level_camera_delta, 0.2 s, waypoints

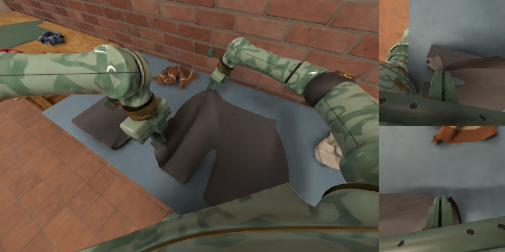R 99 409 527, -36 91 20, 50 1 87, 3. L -86 331 179, 13 99 -8, 51 0 86, 4. Base. Head -15 55. Camera 499, 0 82 57, 100 0 0

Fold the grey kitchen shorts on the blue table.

R500500500500500500498 L500500500500500500497 B499499500
